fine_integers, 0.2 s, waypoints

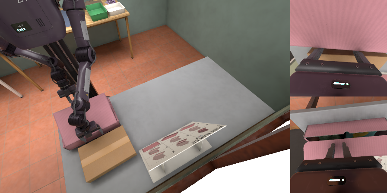R 278 -39 136, 57 -1 -82, 2 100 0, 24. L 524 -9 65, 11 0 -99, 2 100 0, 100. Base. Camera 929 186 885, -51 23 -83, 47 88 -4
27782,-3946,13569,268,25402,-87,2416,52405,-877,6507,240,30313,22,9952,0,0,0

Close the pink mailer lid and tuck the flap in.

28340,-3955,12633,255,25041,-100,2424,52323,-892,6453,278,30338,30,9951,1,10,0
